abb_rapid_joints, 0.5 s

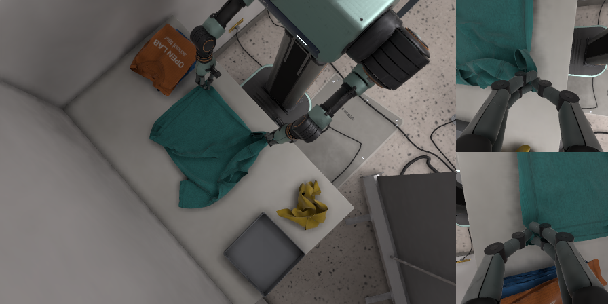R joints -31 -2 103 16 -58 -11, 279 -177 54, 25 28 -93, 97 1 26, 0, tips 0 -8 146, 12 3 148, -12 3 146. L joints -39 -1 112 19 -60 -11, 242 152 90, 25 -28 -93, -97 0 -26, 0, tips 0 7 145, 12 0 146, -12 -6 147. Torso joints 941. Base. Camera 496 179 1322, -7 -7 -99, -74 67 0
T_ROB_R: MoveAbsJ [-31.2,-2.0,102.9,16.5,-58.2,-10.9], vmax, fine, tool0;
T_ROB_R: g_MoveTo 0.0;
T_ROB_R: Set_thumb [0.0,-8.5,145.9];
T_ROB_R: Set_index [11.5,3.3,147.7];
T_ROB_R: Set_middle [-11.5,3.4,146.0];
T_ROB_L: MoveAbsJ [-39.4,-1.4,112.3,19.1,-59.6,-10.8], vmax, fine, tool0;
T_ROB_L: g_MoveTo 0.0;
T_ROB_L: Set_thumb [0.0,6.8,145.3];
T_ROB_L: Set_index [11.5,0.3,146.0];
T_ROB_L: Set_middle [-11.5,-6.0,147.1];
Set_torso [940.8];
Set_base [0.0,0.0,0.0];

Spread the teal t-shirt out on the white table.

T_ROB_R: MoveAbsJ [-32.9,-2.2,100.8,17.3,-52.3,-13.1], vmax, fine, tool0;
T_ROB_R: g_MoveTo 0.5;
T_ROB_R: Set_thumb [0.0,7.4,138.0];
T_ROB_R: Set_index [11.5,-10.5,140.9];
T_ROB_R: Set_middle [-11.5,-5.7,141.9];
T_ROB_L: MoveAbsJ [-44.8,-3.1,101.9,23.2,-37.4,-21.5], vmax, fine, tool0;
T_ROB_L: Set_thumb [0.0,-7.3,138.2];
T_ROB_L: Set_index [11.5,9.6,141.0];
T_ROB_L: Set_middle [-11.5,6.2,141.8];
